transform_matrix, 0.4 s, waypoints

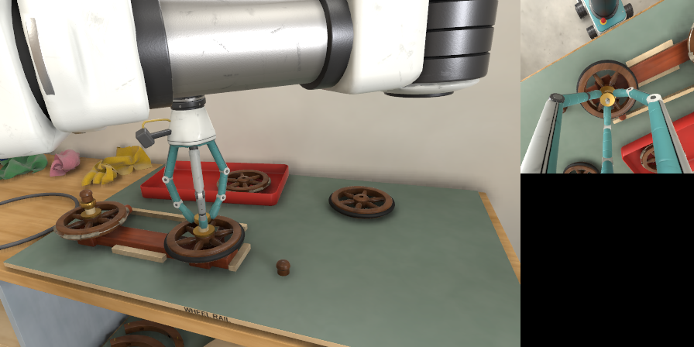R 411 -180 104, 0 0 -100, 83 55 0, 27, tips 0 -19 199, 18 9 200, -17 11 200. Base. Camera -73 -492 415, 86 34 -38, 35 -94 -6
matrix: -0.554 0.833 -0.003 0.411 0.833 0.554 0.001 -0.180 0.002 -0.002 -1.000 0.104; gripper: 0.027; thumb: 0.000 -0.019 0.199; index: 0.018 0.009 0.200; middle: -0.017 0.011 0.200
base: 0.000 0.000 0.000

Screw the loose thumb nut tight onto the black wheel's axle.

matrix: 0.316 0.949 -0.002 0.411 0.949 -0.316 0.005 -0.180 0.004 -0.004 -1.000 0.104; gripper: 0.010; thumb: 0.000 -0.012 0.197; index: 0.005 0.004 0.196; middle: -0.007 0.003 0.196
base: 0.000 0.001 0.000
